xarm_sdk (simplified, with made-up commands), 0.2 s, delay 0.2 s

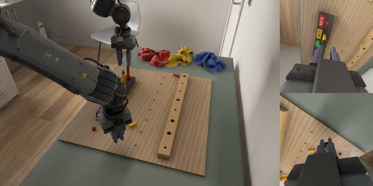R 165 -292 869, -4 12 -99, -70 -71 -6, 13. L 71 41 973, 2 -5 -100, 100 7 2, 29. Base. Camera 397 -755 1426, -25 77 -59, 95 30 -1
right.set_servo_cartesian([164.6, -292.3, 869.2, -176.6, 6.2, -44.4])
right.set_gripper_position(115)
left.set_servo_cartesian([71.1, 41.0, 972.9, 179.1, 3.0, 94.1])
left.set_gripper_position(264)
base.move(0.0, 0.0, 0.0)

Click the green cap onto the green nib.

right.set_servo_cartesian([179.4, -204.4, 899.5, -174.1, 17.9, -51.3])
right.set_gripper_position(0)
left.set_servo_cartesian([107.2, 43.7, 993.1, 170.2, 11.9, 71.2])
base.move(0.0, 0.1, 0.0)
